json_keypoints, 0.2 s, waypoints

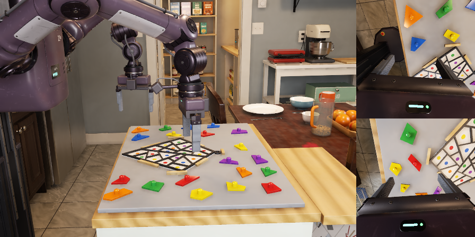R 536 -198 136, 0 0 -100, -16 99 0, 110. L 350 154 136, 0 0 -100, 98 -18 0, 105. Base. Camera 497 -1047 443, 1 96 -28, 100 -1 -2
{"right": {"points": [536.1, -197.5, 256.0, 545.8, -261.7, 136.0, 525.4, -133.3, 136.0]}, "left": {"points": [350.5, 153.5, 255.6, 411.3, 142.4, 135.3, 288.8, 165.4, 135.9]}, "base": [0.0, 0.0, 0.000]}

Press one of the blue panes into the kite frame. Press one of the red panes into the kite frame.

{"right": {"points": [536.5, -197.5, 213.8, 543.2, -242.0, 93.8, 529.1, -153.1, 93.9]}, "left": {"points": [351.2, 153.5, 213.7, 392.1, 146.1, 93.5, 308.9, 161.7, 94.0]}, "base": [-0.1, -0.1, 0.000]}
